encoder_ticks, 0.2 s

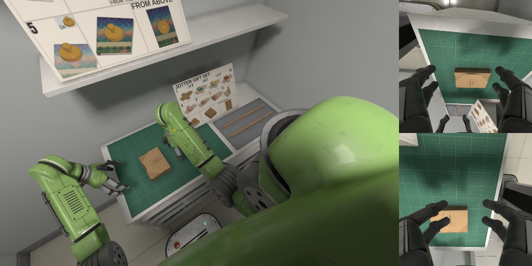R joints -8 -30 81 59 122 145 -52, 445 -143 1002, -1 0 -100, -100 -6 1, 62, tips 18 -39 140, 18 39 140, -18 39 140, -18 -39 140. L joints 5 -17 58 73 144 147 -52, 468 140 991, 2 -37 -93, 100 6 0, 112, tips 18 64 147, 18 -64 147, -18 -64 147, -18 64 146. Torso joints 815. Base. Camera 93 -39 1650, 47 -31 -82, -55 -84 0
1951,1711,2971,2724,3440,3695,1452,62,18,-39,140,18,39,140,-18,39,140,-18,-39,140,2109,1856,2704,2874,3689,3724,1452,112,18,64,147,18,-64,147,-18,-64,147,-18,64,146,815,0,0,2048

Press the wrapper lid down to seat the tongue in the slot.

done
